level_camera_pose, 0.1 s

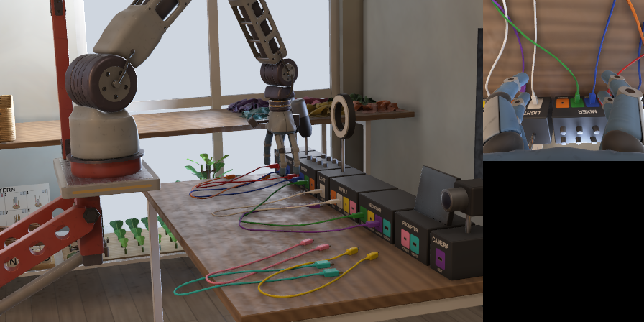R 95 431 2055, 0 100 1, -28 -1 96, 114, tips 19 -62 147, 18 67 147, -18 67 147, -18 -68 147. Base. Camera 527, -1 20 98, 100 3 0
R524608764500600501472499596114t500500500i500500500m500500500r500500500 B500500500

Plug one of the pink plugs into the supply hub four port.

R524608750500600501469499595100t500506500i500490500m500490500r500511500
